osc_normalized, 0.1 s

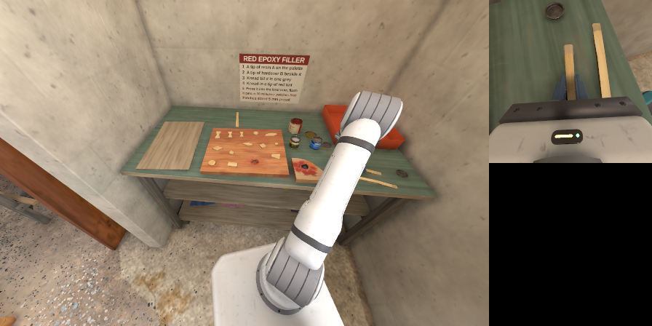R 406 -554 16, -31 -58 -75, -88 47 0, 15. Base. Camera 2 134 627, 67 -14 -73, -21 -98 0

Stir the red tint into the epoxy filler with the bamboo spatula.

[0.000, 0.000, 0.000, 0.000, 0.000, 0.000, 0.86, 0.000, 0.000, 0.000]
